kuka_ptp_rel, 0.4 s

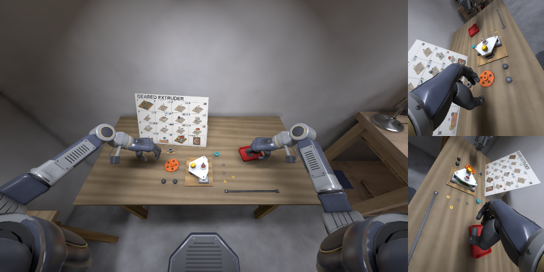R joints 61 42 -64 80 72 -84 -66, 479 -251 127, 0 0 -100, 34 94 0, 11, tips 17 28 106, 17 66 107, 6 43 74, -10 40 66, -21 39 59. L joints 67 68 -98 80 103 -59 -66, 476 259 128, 0 0 -100, -35 94 0, 37, tips 15 -21 124, 24 -72 125, 7 -73 126, -10 -40 66, -21 -39 59. Torso joints 716. Base. Head 0 50. Camera 111 0 733, 64 0 -77, 0 -100 0

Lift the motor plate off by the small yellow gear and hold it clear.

R: PTP_REL {A1 -0.91, A2 0.45, A3 0.23, A4 -1.15, A5 0.22, A6 0.34, A7 -0.14}
R: GRIP(11.3)
L: PTP_REL {A1 -0.78, A2 -0.09, A3 0.21, A4 -1.06, A5 0.22, A6 -0.16, A7 -0.28}
L: GRIP(36.8)
SET_base({forward 29.7, left 0.1, turn_left 0.00})
